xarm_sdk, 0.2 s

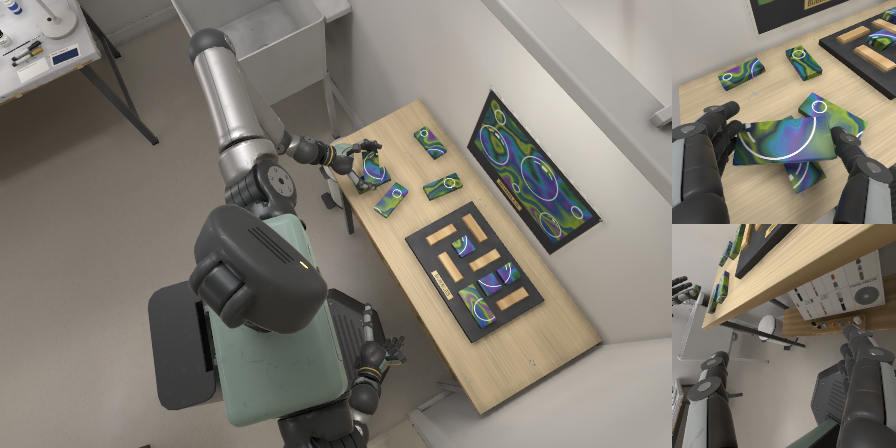R 239 -17 -2, 44 72 -53, 33 -68 -65, 126, tips 0 -75 145, 23 74 147, 0 74 147, -23 74 147. L 352 434 87, 78 -16 -60, -31 -94 -15, 103, tips 0 64 145, 23 -58 147, 0 -57 147, -23 -63 146. Base. Camera 184 -127 1221, 1 34 -94, 96 -27 -9
right.set_servo_cartesian([239.2, -17.2, -1.7, -129.1, -32.6, -7.9])
right.set_gripper_position(850)
right.move_thumb(0.0, -75.3, 145.1)
right.move_index(23.0, 73.6, 146.7)
right.move_middle(0.0, 73.6, 146.7)
right.move_ring(-23.0, 73.6, 146.7)
left.set_servo_cartesian([352.3, 434.3, 87.0, -165.7, -51.7, -29.5])
left.set_gripper_position(691)
left.move_thumb(0.0, 63.6, 144.8)
left.move_index(23.0, -58.0, 147.1)
left.move_middle(0.0, -56.6, 146.9)
left.move_ring(-23.0, -63.1, 146.4)
base.move(0.0, 0.0, 0.0)

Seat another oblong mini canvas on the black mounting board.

right.set_servo_cartesian([238.9, -17.4, -1.6, -129.1, -32.6, -7.9])
left.set_servo_cartesian([371.8, 399.8, 90.3, -166.2, -51.9, -38.1])
left.set_gripper_position(676)
left.move_thumb(0.0, 61.6, 145.3)
left.move_index(23.0, -57.7, 147.0)
left.move_middle(0.0, -56.4, 146.8)
left.move_ring(-23.0, -60.1, 146.4)
base.move(0.1, 0.0, 0.0)
